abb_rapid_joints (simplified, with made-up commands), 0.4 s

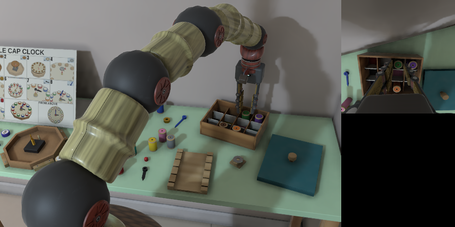R joints 12 64 15 41 0 60 -7, 824 -170 79, -1 0 -100, -8 -100 0, 34. Torso joints 277. Base. Camera -217 -280 843, 74 29 -61, 33 -94 -5
MoveAbsJ [12.1,63.5,15.1,41.1,-0.3,60.4,-7.3], v10, fine, tool0;
g_MoveTo 33.8;
Set_torso [277.2];
Set_base [0.0,0.0,0.0];

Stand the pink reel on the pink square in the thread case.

MoveAbsJ [9.3,53.3,20.1,50.7,-0.2,56.1,-7.6], v150, fine, tool0;
g_MoveTo 42.9;
